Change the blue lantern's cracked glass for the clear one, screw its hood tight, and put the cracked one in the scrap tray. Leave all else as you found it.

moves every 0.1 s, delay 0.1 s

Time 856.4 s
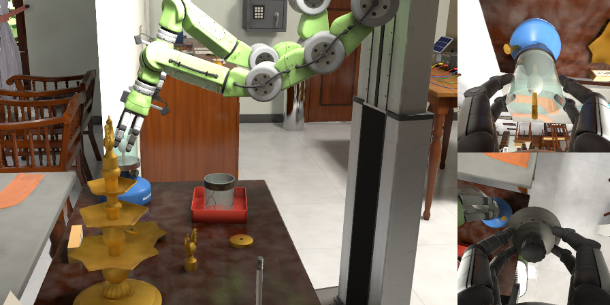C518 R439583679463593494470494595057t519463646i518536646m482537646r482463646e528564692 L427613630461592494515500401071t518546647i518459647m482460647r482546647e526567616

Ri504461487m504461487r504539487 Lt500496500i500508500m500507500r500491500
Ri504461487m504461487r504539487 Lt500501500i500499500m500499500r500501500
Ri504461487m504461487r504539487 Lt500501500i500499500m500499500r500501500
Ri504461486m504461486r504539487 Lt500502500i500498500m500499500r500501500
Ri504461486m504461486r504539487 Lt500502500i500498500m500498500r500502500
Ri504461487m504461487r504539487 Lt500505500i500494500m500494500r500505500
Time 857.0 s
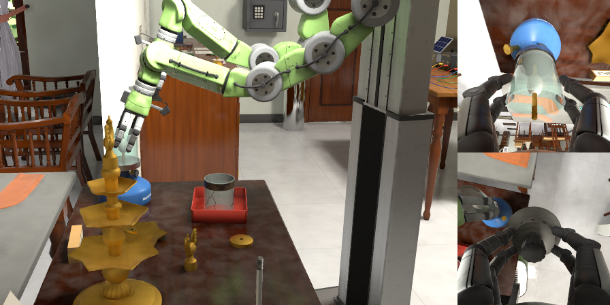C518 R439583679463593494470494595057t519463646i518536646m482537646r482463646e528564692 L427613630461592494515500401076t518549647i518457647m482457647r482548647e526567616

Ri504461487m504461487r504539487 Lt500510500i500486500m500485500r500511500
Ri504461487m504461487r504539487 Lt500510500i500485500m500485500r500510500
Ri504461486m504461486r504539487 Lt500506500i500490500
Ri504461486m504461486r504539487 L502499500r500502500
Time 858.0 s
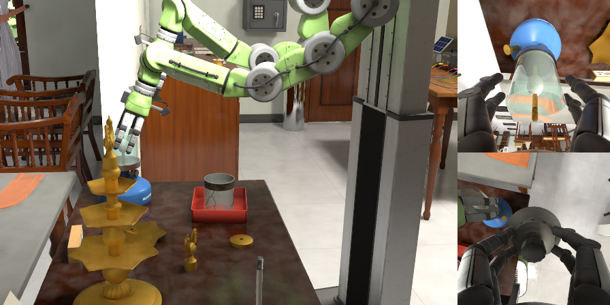C518 R439583679463593494470494595057t519463646i518536646m482537646r482463646e528564692 L427613630461592494515500401102t518559647i518442647m482441647r482559647e526567616

R497497490501498499500i503461486m504461487r504539487 L503506499498498512500
R492496481502496497500i503461486m504461487r504539487 L502507499497498515500
R487493476503495494500i503461486m504461487r504539487 L502510499496498518500
R487491474503496493500i503461486m504461486r504539487 L501511499495497520500
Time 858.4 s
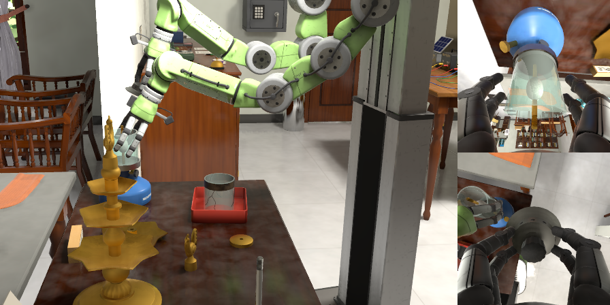C518 R436582673468595495465493594057t519463646i518536646m482537646r482463646e522559689 L427616629443582489518499402102t518559647i518442647m482441647r482559647e536577616

R489493468503495492500i503461486m504461486r504539487 L502512499495497521500
R493498461503494492500i503461486m504461487r504539487 L502511499496497521500
R496503453503493492500i503461486m504461487r504539487 L502511499496498521500
R497508448503492492500i503461486m504461487r504539487 L502511499496498521500
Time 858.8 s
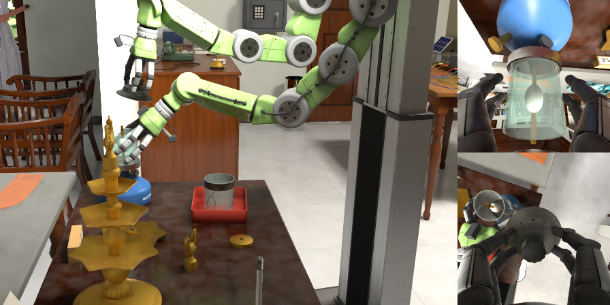C518 R432581660479598497459493591057t519463646i518536646m482537646r482463646e514552683 L426620629426565483521499402102t518559647i518442647m482441647r482559647e545584616

R494507443502490491500i503461486m504461486r504539487 L502510499496498519500
R489503442502489489500i503461486m504461486r504539487 L502509499497498517500
R488501451502490490500i503461486m503461487r504539487 L500506500498499513500
R491504463501492492500i503461486m503461487r504539487 L501505500498499509500t500497500i500501500m500501500r500498500
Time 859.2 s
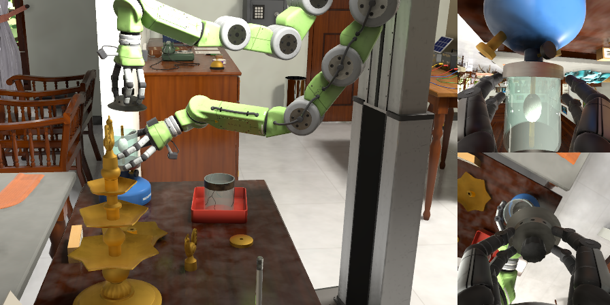C518 R428584636496600500444497583057t519463646i518536646m482537646r482463646e499537667 L426624629412542478524500403102t518559647i518442647m482441647r482559647e554590616

R496512476500496496500i503461486m503461487r504539487 L501502500499499506500t500491500i500507500m500507500r500492500
R499519487i503461486m503461486r503539487 L502500500499500503500t500488500i500511500m500511500r500488500
R501521495i503461486m503461486r503539487 Lt500490500i500511500m500511500r500488500
R501516499i503461486m503461487r503539487 L502498500t500504500i500499500m500504500r500495500
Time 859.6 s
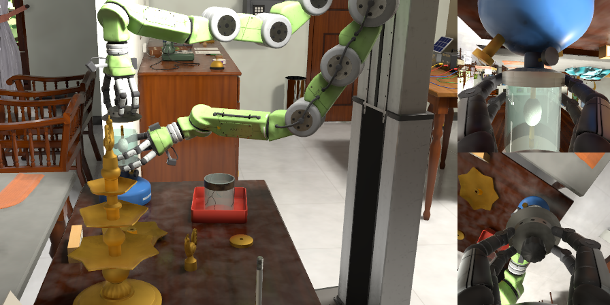C518 R426591628500600501441499581057t519463646i518536646m482537646r482463646e495535663 L426625629410537477525500403089t518552647i518447647m482450647r482548647e554590616

R501513501i503461486m503461487r503539487 Lt500506500m500504500r500497500
R501510501i503461486m503461487r503539487 Lt500494500i500515500m500513499r500486499
R502507501i503461486m503461486r503539487 Lt500479499i500533497m500531496r500469495
Ri503461487m503461487r503539488 Lt500468497i500547491m500543490r500457489
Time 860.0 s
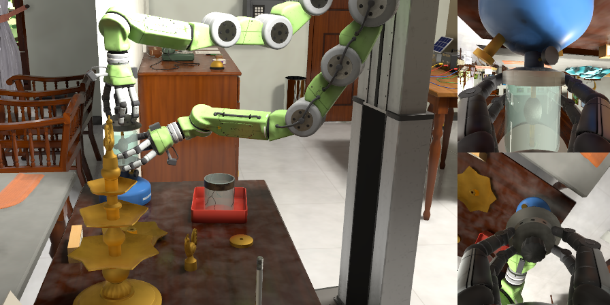C518 R426595629500600501442499581057t519463646i518536646m482537646r482463646e496538663 L426624629410537477524500403088t518552647i518448647m482455647r482545647e554590616

Ri503461486m503461487r503539487
Ri503461486m503461487r503539487 Lt500473497i500543492m500538491r500461490
Ri503461486m503461487r503539487 Lt500476498i500538494m500533493r500465492
Rt499528491i503461486m503461486r503539487 Lt500480499i500534496m500529495r500469494
R502499499i503461486m503461486r503539487 Lt500483500i500529498m500525496r500474496
R502503499i503461486m503461487r503539487 Lt500485500i500527498m500523497r500476497
R502505500500510500500i503461487m503461487r503539488 Li500526498m500522497r500477497
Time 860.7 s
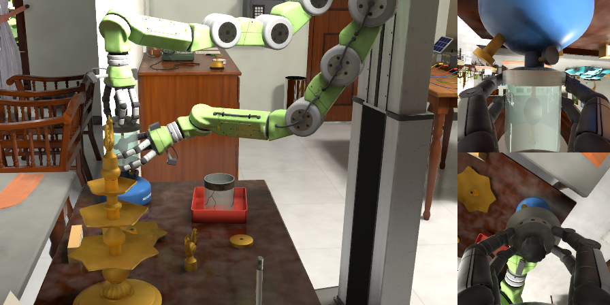C518 R426596629500600500442499581057t519463646i518536646m482537646r482463646e496539663 L426624629410537477525500403087t518551647i518449647m482456647r482543647e554590616

R502504500500532500500i503461487m503460487r503539488 Lt500486500m500521497
R501501499499551500500i503461487m503460487r503539488
R501500499500559501500t499528492i503461486m503460487r503539487
R502500499500560501500i503461486m503460487r503539487
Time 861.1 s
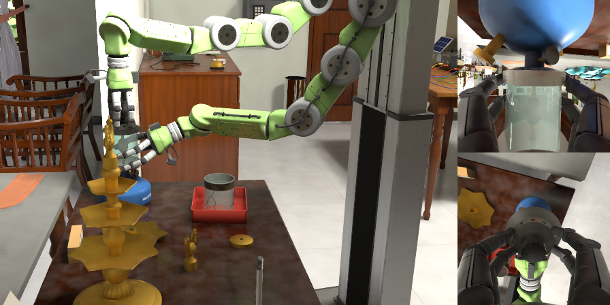C518 R426598629500600500476500597057t518463646i518536646m482537646r482463646e496541663 L426624629410537477525500403087t518552647i518449647m482456647r482544647e554590616

R501500499500560501500i503461486m503460486r503539487
R501500499500560500500i503461486m503460486r503539487
R501500499500561500500i503461487m503460487r503538488
R501500499500561501500i503460486m503460486r503538487
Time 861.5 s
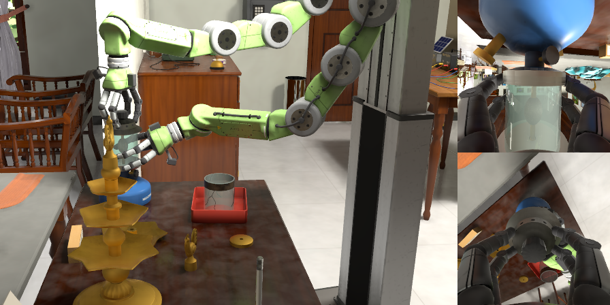C518 R426598629500600500566500576057t518464646i518536646m482538646r482463646e495544663 L426624629410537477525500403087t518552647i518449647m482456647r482544647e554590616

R502500499500560501500i503460486m503459486r503538487
R501500499500560501500i503460486m503459486r503538487
R501500499500560500500i503460486m503460487r503538488
R501500499500560500500i503460486m503460487r503538488
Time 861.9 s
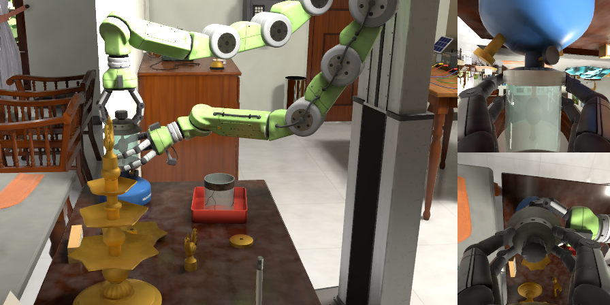C518 R426598629500600500599500511057t518464646i518536646m482538646r482463646e495547663 L426624629410537477524500403087t518552647i518449647m482456647r482544647e554590616

R501500499500560501500i503460486m503460487r503538488
R501500499501560501500i503460486m503460486r503538488
R501500499500560500500i503460486m503460486r503538487
R500500499500560500500i503460486m503460487r503538488
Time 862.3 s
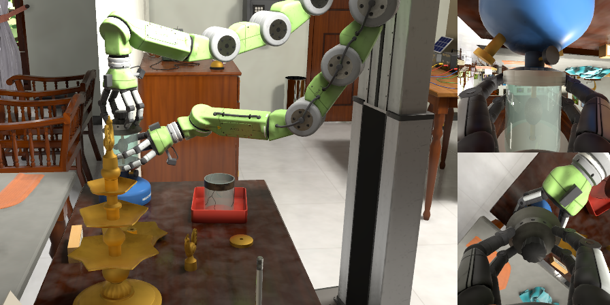C518 R427598629500600500574500433057t518463646i518536646m482537646r482463646e495548663 L426624629410537477524500403087t518552647i518449647m482456647r482544647e554590616

R500500500500560500500i503461486m503460487r503538488
R501500500501560500500i503461486m503460487r503538488
R501500500501560500500i503461486m503460487r503538488
R500500500500560501500i503461487m503460487r503539488
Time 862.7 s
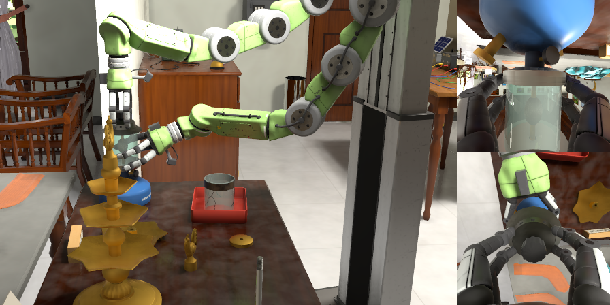C518 R427598628500600500489500401057t518463646i518536646m482537646r482463646e495549662 L426624629410537477524500403087t518552647i518449647m482456647r482544647e554590616

R500500500500560501500i503461487m503460487r503539488
R501500500500560500500i503461487m503460487r503539488
R500500500500561500500i503461486m503460486r503539487
R500500501500550500500i503461486m503460486r503539487
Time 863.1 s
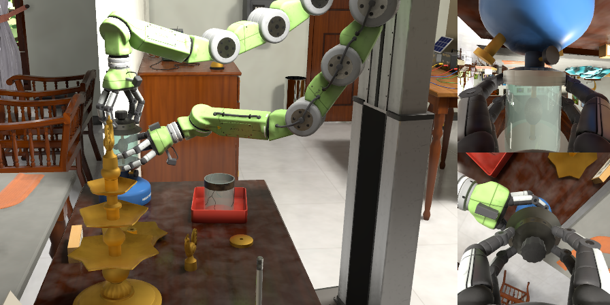C518 R426598628500600500425500434057t518463646i518536646m482537647r482463646e495550662 L426624629410537477524500403087t518552647i518449647m482456647r482544647e554590616

R501500501500527500500i503461487m503461487r503539488
R501500501500509500500i503461487m503461487r503539488
Ri503461487m503461487r503539488
Ri503461486m503461487r503539487
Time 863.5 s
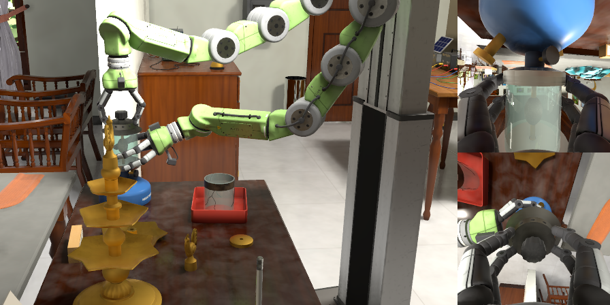C518 R426598628500600500403500474057t518463646i518536646m482537646r482463646e495550662 L426624629410537477524500403087t518552647i518449647m482456647r482544647e554590616

Rt500516497i502477495m502477495r502523495
Rt500501500i500498500m500498500r500502500
Rt500499500i500501500m500501500r500499500
Rt500499500i500502500m500502500r500499500
Rt500499500i500502500m500502500r500499500
Rt500499500i500502500m500502500r500499500
Rt499496500i500506500m500505500r500497500
Rt499496500m500504500r500496500
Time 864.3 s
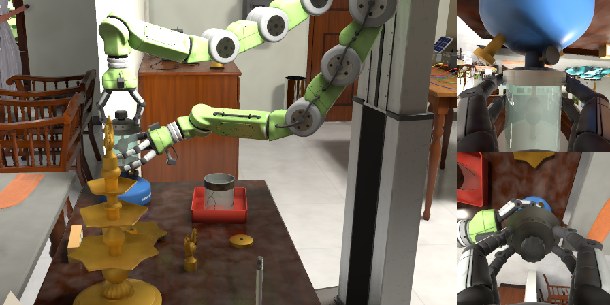C518 R426598628500600500403500475064t519459646i518539646m482540647r482459646e495549662 L426624629410537477524500403087t518552647i518449647m482456647r482544647e554590616

Ri500504500r500497500
Rt500500501i500501500r500499500
R502497500500489500500
R502496500500467500500
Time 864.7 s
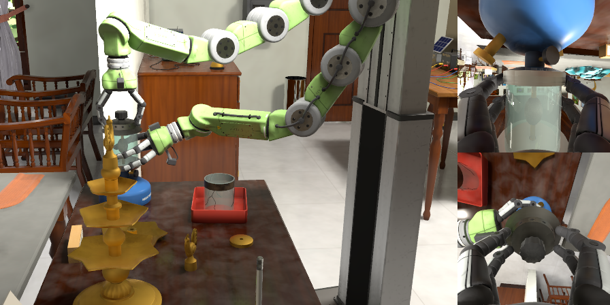C518 R426598628500600500404500474072t518456647i518544646m482543647r482456646e495549662 L426624629410537477524500403087t518552647i518449647m482456647r482544647e554590616

R502494500500449500500
R503495500500441500500
R502495500500440500500
R502497500500440500500
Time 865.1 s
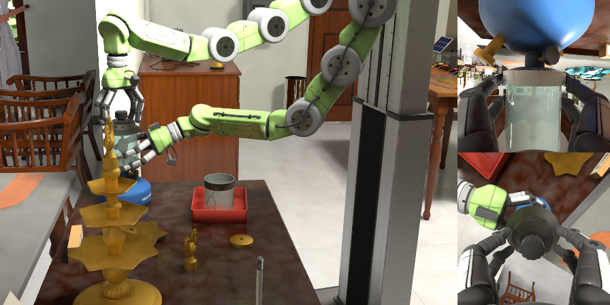C518 R426597628500600500444500417071t518457647i518544646m482543647r482456646e495548662 L426624629410537477524500403087t518552647i518449647m482456647r482544647e554590616

R502498501500440500500
R502499501500441500500
R502498501500440500500
R503499500500440500500
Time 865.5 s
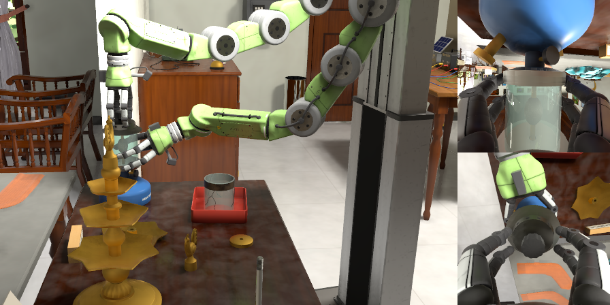C518 R426596628500600500514500401071t518457647i518544646m482543647r482456646e495548662 L426624629410537477524500403087t518552647i518449647m482456647r482544647e554590616

R503499500500441500500
R502499500500441500500
R502499501500440500500
R502499501500440500500
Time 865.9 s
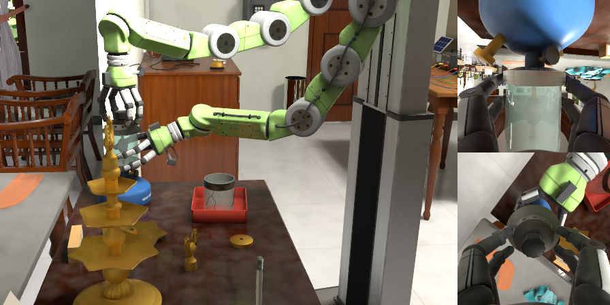C518 R426596628500600500584500445071t518457647i518544646m482543647r482456646e495546662 L426624629410537477524500403087t518552647i518449647m482456647r482544647e554590616

R502499501500441501500
R502498501500440501500e499498499 Le499498500
R502499500500440500500
R502499500500441500500
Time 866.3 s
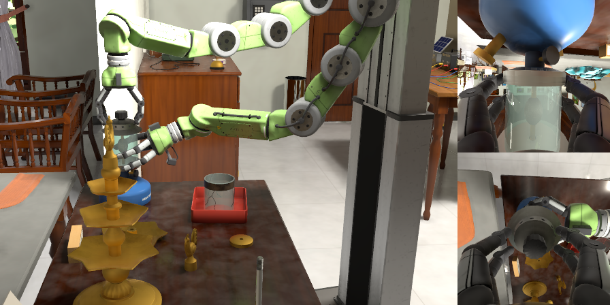C518 R426596628500600500593500537071t518457647i518544646m482543647r482456646e495544663 L426624629410537477524500403087t518552647i518449647m482456647r482544647e554590616

R502499500500441500500
R502499501500440500500
R502499501500440500500
R502501501500441500500
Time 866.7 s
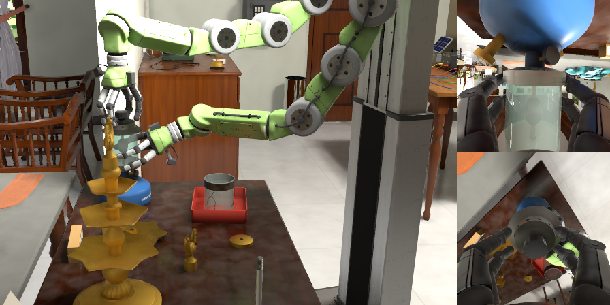C518 R426596628500600500544500590071t518457647i518544646m482543647r482456646e495542663 L426624629410537477524500403087t518552647i518449647m482456647r482544647e554590616

R502502500500441500500
R502503500500440500500
R502502500500451500500t500505500i500495500m500495500r500505500
R502500501499473500500t500510500i500489500m500489500r500511500
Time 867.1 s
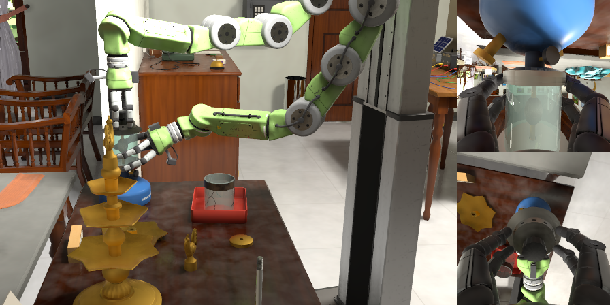C518 R426598628500600501462500592071t518457647i518544646m482543647r482456646e495539663 L426624629410537477524500403087t518552647i518449647m482456647r482544647e554590616

Rt500512499i500488500m500488500r500512500
Rt500503499i500494499m500494499r500506499
Rt500515497i500480496m500478496r500522496
Rt500526493i500465489m500462488r500537489
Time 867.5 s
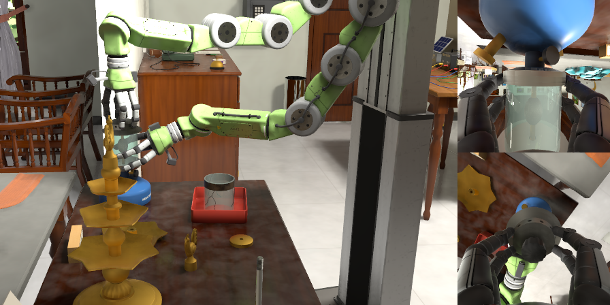C518 R426598628500600500441500581059t518462647i518537646m482539647r482461646e496539663 L426624629410537477524500403087t518552647i518449647m482456647r482544647e554590616

R502499500500511501500t500529491i500461486m500458485r500541486
R502499500500533501500m500459486
R502499500500551500500i500462487
R502499500500559500500
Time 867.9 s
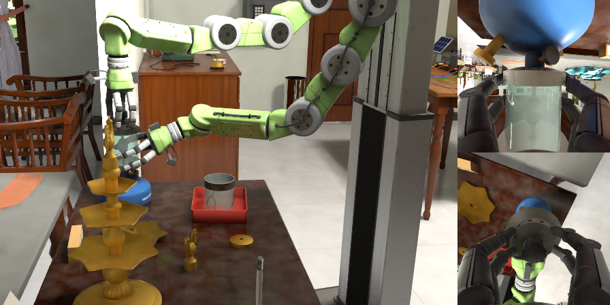C518 R426598628500600500477500597056t519464646i518536646m482538646r482463646e496541663 L426624629410537477524500403087t518552647i518449647m482456647r482544647e554590616

R502499500500560500500
R502499500500560501500
R502499500500560500500
R502499499500559500500
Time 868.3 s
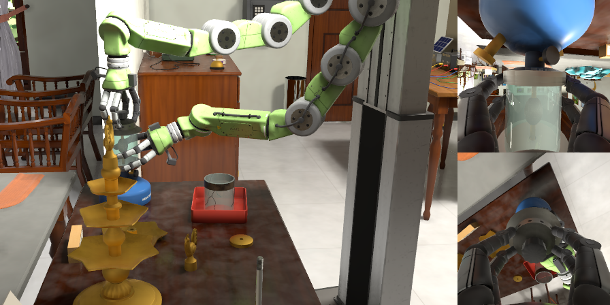C518 R426598629500600500549500587056t519464646i518536646m482538646r482463646e495543663 L426624629410537477524500403087t518552647i518449647m482456647r482544647e554590616

R502499499500559500500
R502499499500559501500
R502499499500559501500
R502499498500559501500
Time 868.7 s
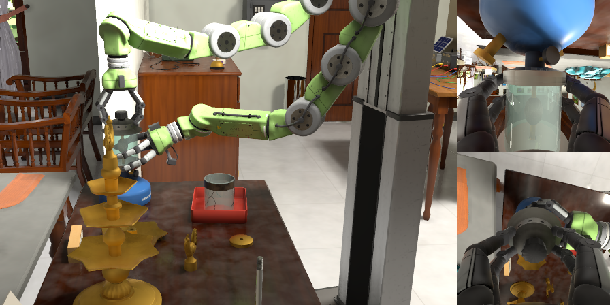C518 R426598629500600500598500521056t519464646i518536646m482538646r482463646e495546663 L426624629410537477524500403087t518552647i518449647m482456647r482544647e554590616

R501499498500560500500
R501499498500560500500
R501499498500560501500
R501499498501559501500
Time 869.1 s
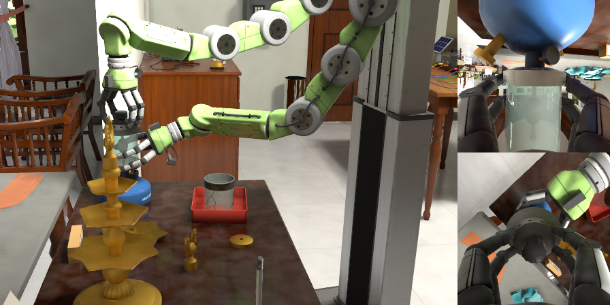C518 R427598629500600500581500441056t519464646i518536646m482538646r482463646e495547663 L426624629410537477524500403087t518552647i518449647m482456647r482544647e554590616

R500499498500559500500
R500499499500559500500
R500499499500560501500
R500499499501560501500
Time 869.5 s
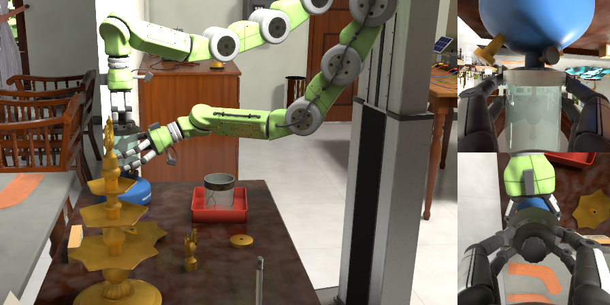C518 R427598629500600500509500400056t519464646i518536646m482538646r482463646e495548663 L426624629410537477524500403087t518552647i518449647m482456647r482544647e554590616

R500499499500559500500
R500499500500559500500
R500499500500560500500
R500499500501560501500
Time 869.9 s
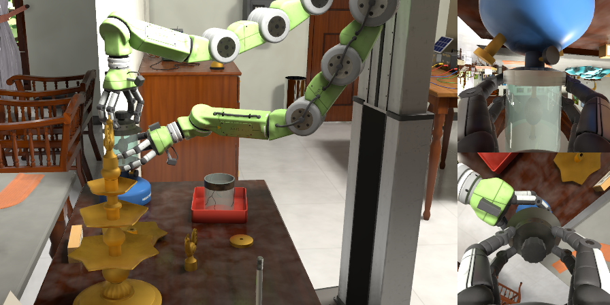C518 R427598628500600500424500435056t519464646i518536646m482538646r482463646e495549662 L426624629410537477524500403087t518552647i518449647m482456647r482544647e554590616

R500499500500549500500
R500499501500526500500
R500499501500508500500t499527493i501462487m501459486r501540487
Ri501462487m501459486r501540487
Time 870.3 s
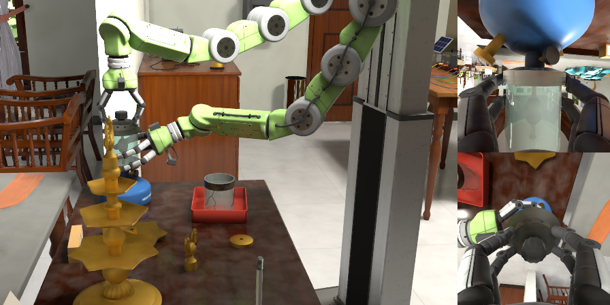C518 R427598628500600500403500474056t519464646i518536646m482538646r482463646e495549662 L426624629410537477524500403087t518552647i518449647m482456647r482544647e554590616

Ri501462487m501459486r501540487
Rt499515497i501478495m501476495r501523495
Rt500502500i500498500m500498500r500503500
Rt500499500i500501500m500501500r500499500
R501499501i500502500m500502500
Rt500500499i500502500m500502500r500499500
Rt500499500i500503500m500503500r500499500
Rt500496500i500506500m500505500r500496500
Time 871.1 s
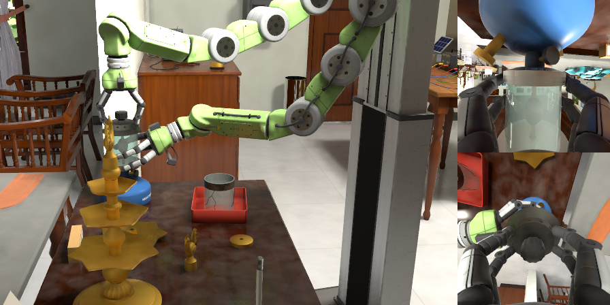C518 R426598628500600500403500475062t519460646i518538646m482539646r482459646e495549662 L426624629410537477524500403087t518552647i518449647m482456647r482544647e554590616

Rt499496500m500503500r500496500
Rt499496500m500502500
Rt499499500r500500501
R503498500500489500500r500501500
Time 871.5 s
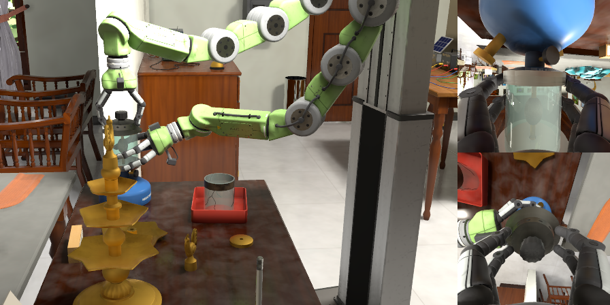C518 R426598628500600500403500474071t519456646i518543646m482543646r482455646e495549662 L426624629410537477524500403087t518552647i518449647m482456647r482544647e554590616

R503497500500467500500
R502496500500449500500
R502495500500442500500
R502495501500441500500
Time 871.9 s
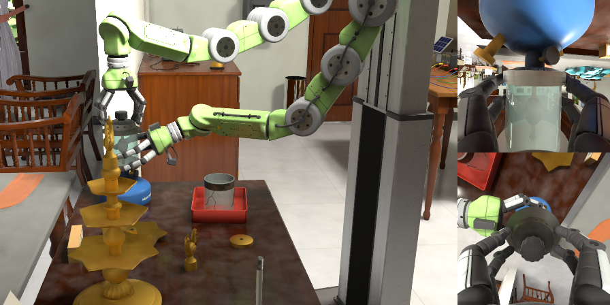C518 R426597628500600500428500431072t518456646i518543646m482543646r482457646e495548662 L426624629410537477524500403087t518552647i518449647m482456647r482544647e554590616

R502497501500440500500
R502499501500440500500
R502499500500440500500
R502498500500440500500
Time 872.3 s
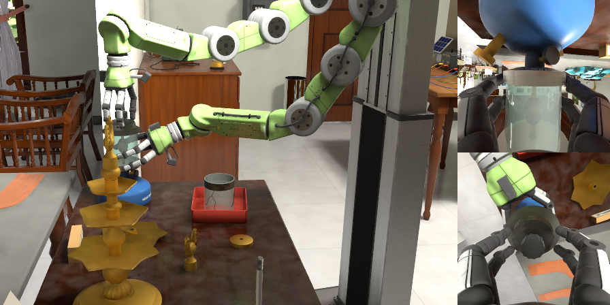C518 R426597628500600500493500400072t518456646i518543646m482543646r482457646e495548662 L426624629410537477524500403087t518552647i518449647m482456647r482544647e554590616

R502499500500441500500
R502499501500441500500
R502499501500440500500
R502498500500440500500
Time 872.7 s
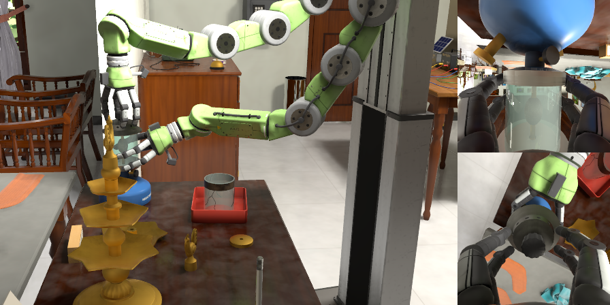C518 R426597628500600500570500429072t518456646i518543646m482543646r482457646e495546662 L426624629410537477524500403087t518552647i518449647m482456647r482544647e554590616

R503499500500440500500
R503499501500441501500e500498500
R502499501500441500500
R502498500500440500500
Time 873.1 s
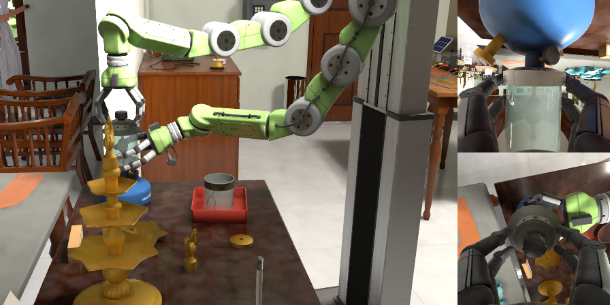C518 R426597628500600500600500505072t518456646i518543646m482543646r482457646e495545663 L426624629410537477524500403087t518552647i518449647m482456647r482544647e554590616

R502499500500440500500
R502499500500440500500
R502499501500440500500e500496500
R502499501499441500500
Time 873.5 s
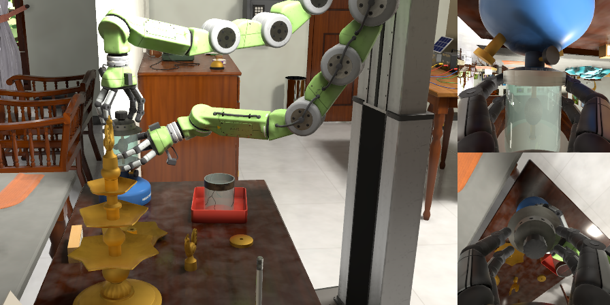C518 R426597628500600500562499579072t518456646i518543646m482543646r482457646e495542662 L426624629410537477524500403087t518552647i518449647m482456647r482544647e554590616

R502501501500441500500
R502501500500440500500
R502503500500440500500
R502502500499451500500t500505500i500495500m500495500r500505500
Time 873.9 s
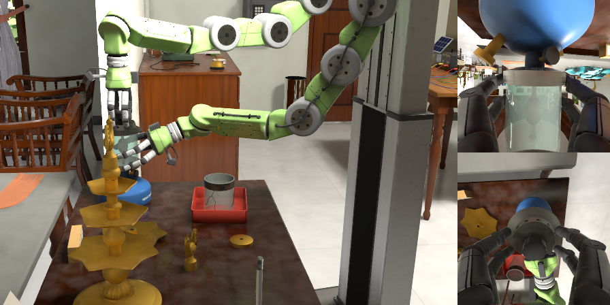C518 R426598628500600501472500596072t518456646i518543646m482543646r482457646e496539663 L426624629410537477524500403087t518552647i518449647m482456647r482544647e554590616

R502500501500473500500t500511500i500489500m500489500r500511500
Rt500512500i500488500m500488500r500512500
Rt500504500i500493500m500493500r500507500
Rt500513497i500479495m500477495r500522495
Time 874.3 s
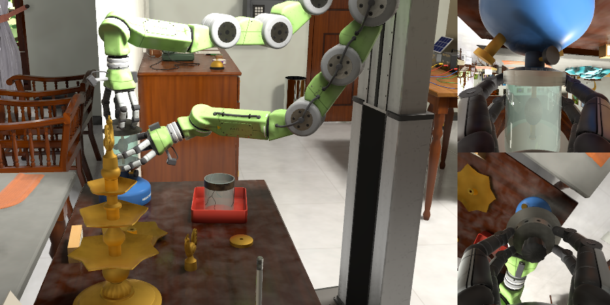C518 R426598628500600501441500580060t518462647i518538647m482539647r482461647e496539663 L426624629410537477524500403087t518552647i518449647m482456647r482544647e554590616

Rt500524494i500464489m500462488r500537489
R502499500499511501500t500528492i500460486m500458485r500541486
R502499500500533501500t500527492i500462487m500459486
R502499500500551500500
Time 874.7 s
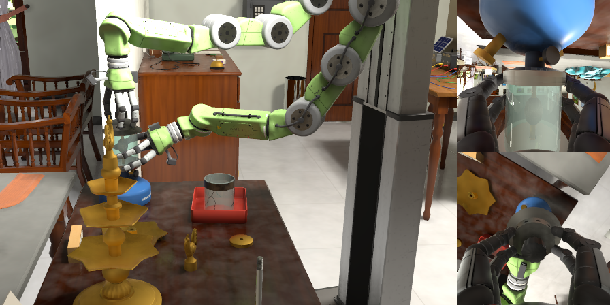C518 R426598628500600500450500587056t519464646i518536646m482538646r482463646e496539663 L426624629410537477524500403087t518552647i518449647m482456647r482544647e554590616

R502500500500559500500i500462487
R502499500500560501500t499525493
R502499500500560501500
R502499499500559500500
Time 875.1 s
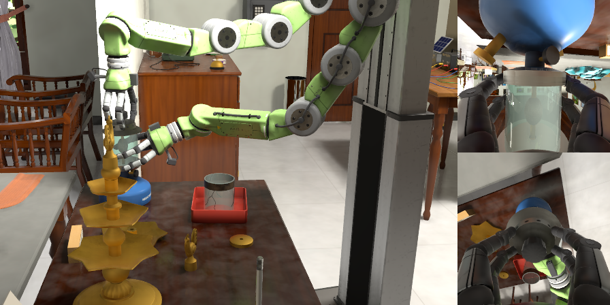C518 R426598629500600500540500592056t519465646i518536646m482538646r482463646e496543663 L426624629410537477524500403087t518552647i518449647m482456647r482544647e554590616

R502499499500559500500
R502499499500559500500
R502499499500560501500
R502499498500560501500
